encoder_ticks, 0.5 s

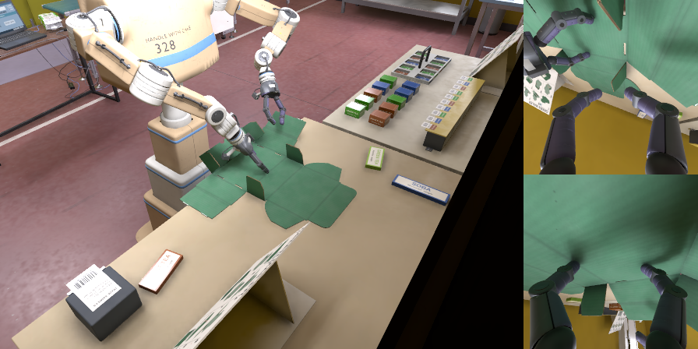R joints 78 6 -124 76 -20 -7 7, 438 11 17, 24 48 -84, -89 46 1, 93, tips 0 -55 146, 0 54 146. L joints 60 44 -85 120 -34 -46 43, 429 128 129, 59 -40 -71, 11 90 -42, 33, tips 0 29 145, 0 -21 145. Torso joints 608. Base. Camera 1100 -811 831, -48 60 -64, 79 62 -1
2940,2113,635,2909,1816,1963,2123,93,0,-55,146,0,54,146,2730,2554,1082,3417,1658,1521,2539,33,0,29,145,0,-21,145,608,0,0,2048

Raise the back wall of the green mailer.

2933,2107,630,2905,1814,1954,2121,91,0,-54,147,0,53,147,2882,2316,1074,3057,1397,1675,2610,31,0,24,146,0,-24,146,608,0,0,2048
